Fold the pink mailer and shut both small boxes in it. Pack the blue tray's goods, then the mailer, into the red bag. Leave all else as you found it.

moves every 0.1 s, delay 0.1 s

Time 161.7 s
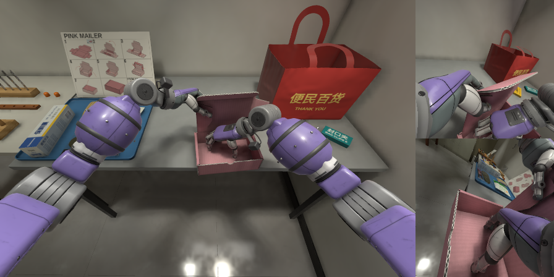C549 R514623340499600501408499540085t515497625i521593626m504600625r488597621e578581272 L502588355574564479473499404004t516462624i521440625m503445625r487447621e424577279 E500549

Rt500515502i500493500m500496501r499495500 Lt502476489i501516494m501508496
Rt501528501i500486500m500492501 L499501501t501491497i502505498m500503498
Rt502540497i500479499m500489500 L498501501t500501500i501499500m499500500
Rt502541497m500489500 L497501501t500501500i500499500m500499500r500498500
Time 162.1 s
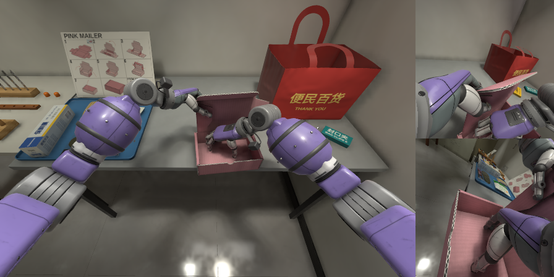C549 R514622340499600501408499540081t515499625i521590626m504598625r488593621e578581272 L502588355574564479473500404005t516462624i520440625m503444625r487447621e424577279 E500549

Rt502539496i500482499m500490500r500498500 Lt500502500i500498500m500498500r500497500
Rt503537492i500483497m500490499r500492500 L497501502t500502500i500498500m500498500r500497500
Rt503538488i500478495m500484498r500487500 L497501502t499506500i500495500m500493500r500493500
Rt503532490i500485496m500485498r500488500 L495501501t499512499i501488499m500487499r500488500
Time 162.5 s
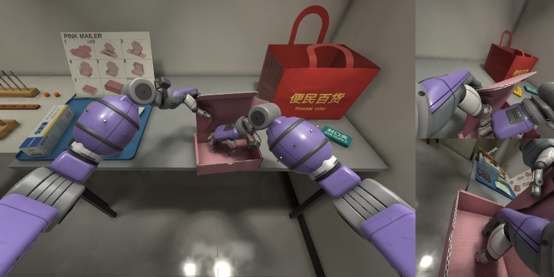C549 R515622340501600500408501540040t515521624i521568624m504584624r487587621e578581273 L501588355574564479472500404013t516467625i519436625m503441625r487444621e423577279 E500549

Rt501510497i500499500 L493502500t499518499i501482499m501484499r500484500
Rt498471507i500521504m501499503 L493501499t499523498i501481499m501484500r500482500
R505511496i500526505m501500504 L493500499t499525498i501484501m501484501r500480500
R505510496t499477505i501527504m501501504 L494501500t500522499i501486501m501483501r500481500
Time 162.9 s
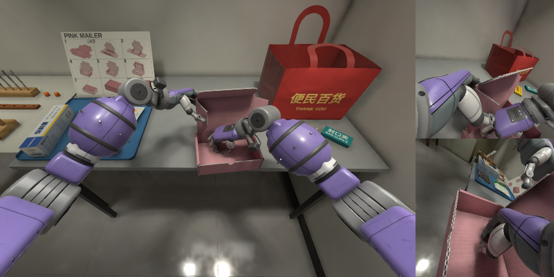C549 R513623340498600502408498540021t516535621i521564623m504576623r487577621e578582272 L498588354574564479472499404055t515489623i520415625m503422625r487423621e421577278 E500549

Rt499481503i501522502m501500503 Lt500512501i500490501m500484500r500483500
Rt499484502i501516500 Lt500502502i500493500
Rt499483502i500505500 L501500501t500498501i500498500
R504513496t498483501i500491500 Li500501500
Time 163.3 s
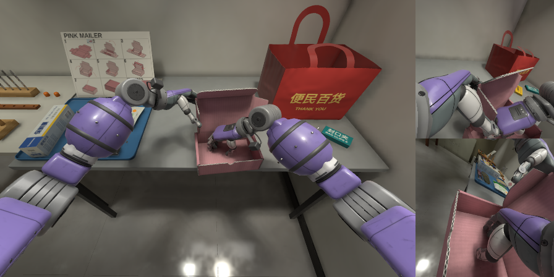C549 R514622340498600501408498540045t516523623i522590625m504576626r487577621e578581272 L497588354574564478472499404087t515505624i521402626m504404625r487404622e420577277 E500549

Rt498483501i500488500 Lt500498500
R500501501500500500500t499483501i500490500m501502501
Rt499485501 Lt500498500
Rt500494500
